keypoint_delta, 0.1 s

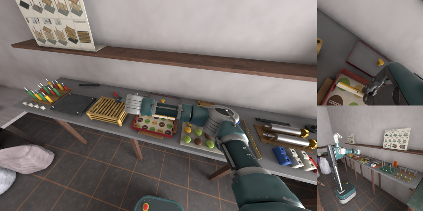R -63 484 409, 4 100 7, 38 -7 92, 0, tips 15 39 124, 23 50 126, 6 53 124, -10 43 56, -22 42 51. Base. Head 9 46. Camera 542, 0 72 70, 100 0 0

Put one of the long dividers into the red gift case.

R501500499497501502497501502t503512496i500499499m500496498r500499500l500500500 B500500500
